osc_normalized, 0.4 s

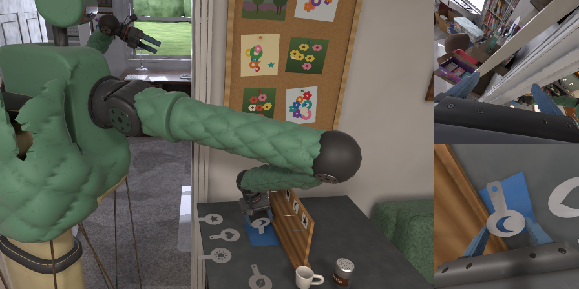R 440 -533 879, 27 -22 -94, -42 85 -32, 77. L 578 59 1490, 53 -74 -42, -65 -67 37, 110. Camera -594 -848 1663, 82 41 -40, 46 -89 3

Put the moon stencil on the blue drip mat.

[0.052, 0.001, -0.051, 0.328, -0.145, -0.299, -0.29, 0.000, 0.000, 0.000, 0.000, 0.000, 0.000, -1.00]
